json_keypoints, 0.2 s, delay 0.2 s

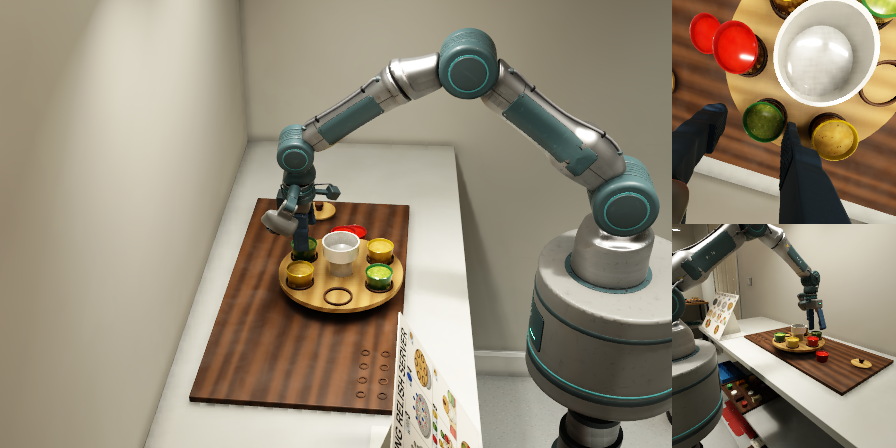R 673 -36 976, 0 -13 -99, 3 99 -13, 67. Base. Camera 414 1546 2026, 10 -84 -53, -99 -11 0
{"arm": {"points": [672.8, -20.1, 1094.8, 671.2, -78.8, 981.4, 674.1, 7.4, 970.2]}, "base": [0.0, 0.0, 0.000]}

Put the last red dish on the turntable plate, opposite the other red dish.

{"arm": {"points": [652.6, -35.4, 1141.3, 659.6, -93.8, 1028.0, 648.6, -8.2, 1016.7]}, "base": [0.0, -0.2, 0.000]}
